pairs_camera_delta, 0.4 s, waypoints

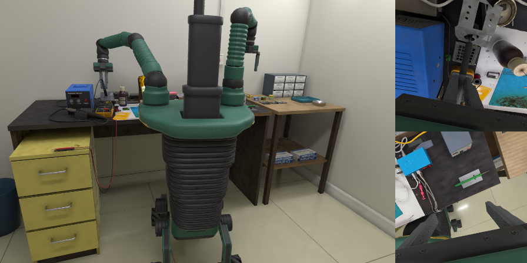R 305 -390 1573, -4 95 32, 99 -1 16, 110. L -577 -278 1556, 4 100 -1, 97 -4 24, 15. Base. Camera 1162, 4 -95 -32

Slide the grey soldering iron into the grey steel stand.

R: position x=-1 y=+0 z=+0 | L: position x=-1 y=+3 z=+11 grip=-15 | base forward=+0 left=+0 turn_left=+0.0
